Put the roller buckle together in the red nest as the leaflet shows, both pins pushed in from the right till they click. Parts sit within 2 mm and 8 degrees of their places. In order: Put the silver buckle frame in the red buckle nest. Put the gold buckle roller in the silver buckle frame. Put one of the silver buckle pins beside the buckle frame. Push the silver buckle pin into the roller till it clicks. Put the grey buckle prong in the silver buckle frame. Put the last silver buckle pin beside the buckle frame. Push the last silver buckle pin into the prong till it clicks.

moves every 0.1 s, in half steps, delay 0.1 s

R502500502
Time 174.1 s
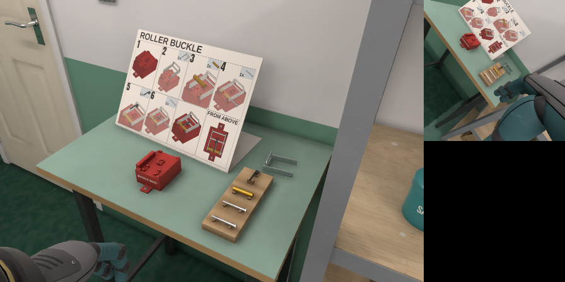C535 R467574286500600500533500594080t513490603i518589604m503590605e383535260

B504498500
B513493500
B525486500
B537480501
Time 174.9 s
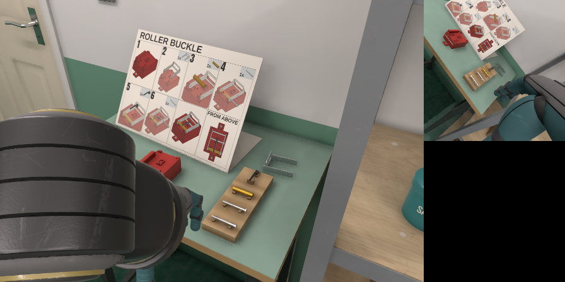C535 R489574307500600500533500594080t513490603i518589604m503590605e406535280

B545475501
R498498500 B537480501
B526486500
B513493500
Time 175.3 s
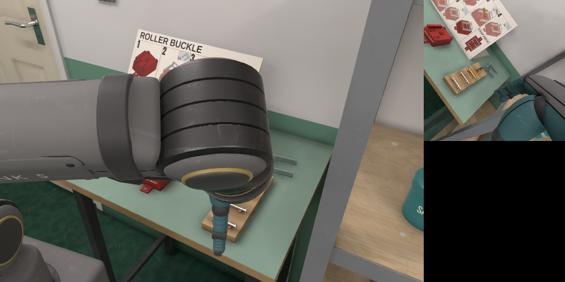C535 R503574320500600500533500594080t513490603i518589604m503590605e419535292

hold
hold
hold
hold
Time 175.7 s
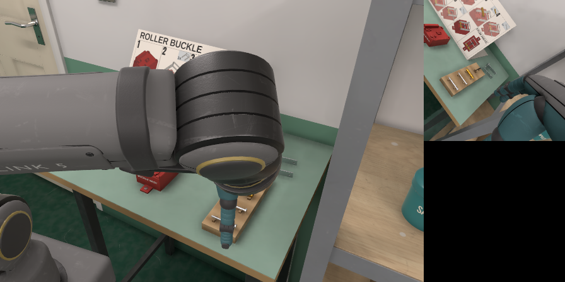C535 R503574320500600500533500594080t513490603i518589604m503590605e420535293

hold
hold
R500502502
R502512502e500512500
R502526502e500528500
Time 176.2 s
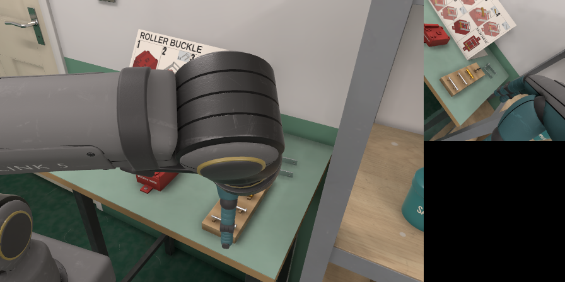C535 R503574320500600500533500594080t513490603i518589604m503590605e420535293

R502536502e500538500
R500532502e500536500
hold
hold
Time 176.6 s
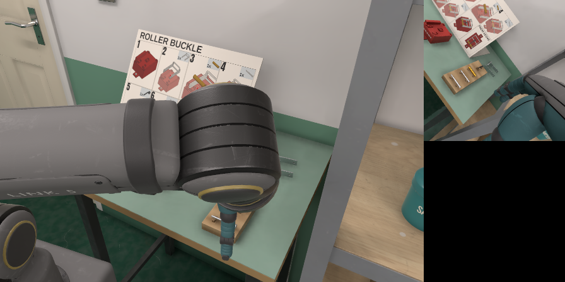C535 R503579320500600500533500594080t513490603i518589604m503590605e420541293

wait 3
Ri499500500m500492500
Ri497500500m500471494
Ri496500500m501454476
Ri496500500m502459464
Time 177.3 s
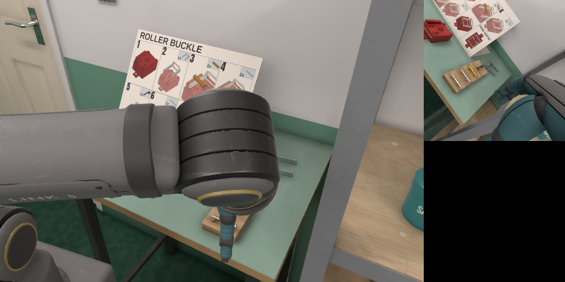C535 R503580320500600500533500594071t513490603i515589604m502559598e420541293

Rm503477468
hold
Rm500498493
Rm500500495
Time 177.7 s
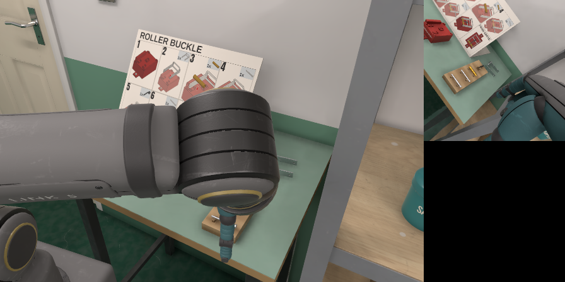C535 R503580320500600500533500594060t513490603i513589604m505537567e420541293

R502500504
R501494510500500498500
R504484522499502494500
R504470543497502490500
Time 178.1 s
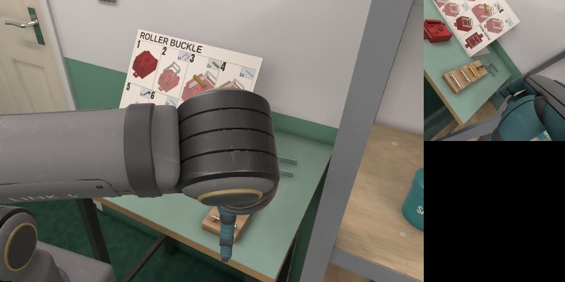C535 R503579321501600500533499594060t513489603i513589604m505537563e419541293

R504458567495504486500e483480537
R504450591495504484500e479474550
R503452617496504482500e480472564
R501462639496502482500e483472573
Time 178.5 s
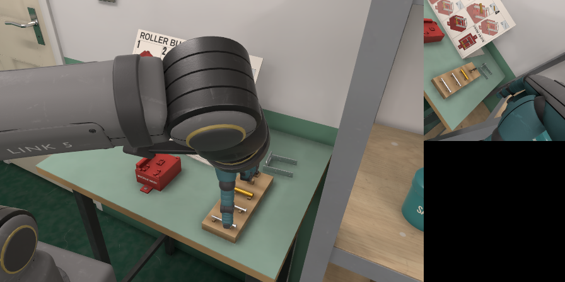C535 R504572332509600498535499594060t513489603i513589604m505537563e417537301

R498480658495502486500e489474579
R497504670e496478584
R492532674e506482585
R490558672500500504500e517488582
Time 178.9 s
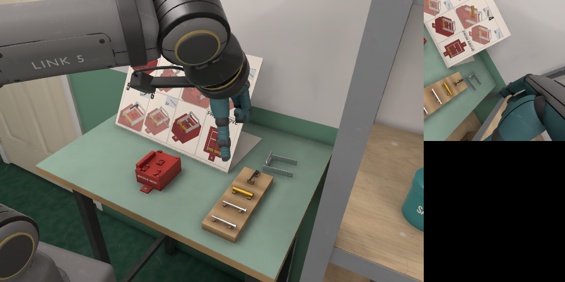C535 R504569358517598495536499593060t513489603i513589604m505537563e416533315

R485576661503500508500e523492574
R481588647505502514500e530498567
R478590627507502517500e533500555
R476584604508504519500
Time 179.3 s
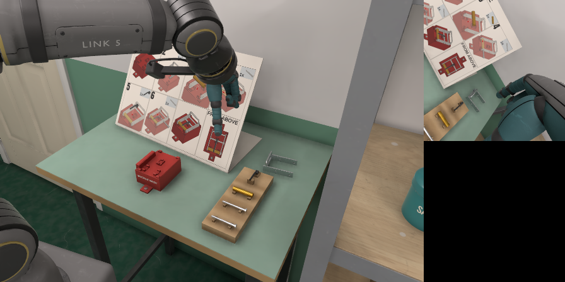C535 R501583387510599496537501593060t513489603i513589604m505537563e420532327

R476572582509504517500
R480556560507502515500
R486538541505502509500
R492520521
